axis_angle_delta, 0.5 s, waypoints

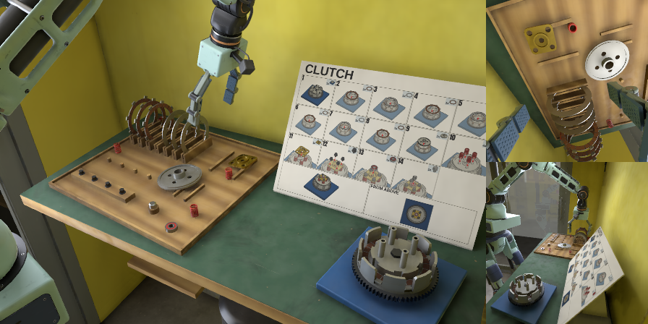R 616 168 156, -5 30 -95, -99 -14 1, 121. Base. Camera 8 -545 610, 59 60 -54, 69 -72 -6

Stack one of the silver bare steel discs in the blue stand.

position: -0.4 6.1 -2.2; rotation: 1.00 -0.06 -0.01 2.2
base: 0.0 0.0 0.0
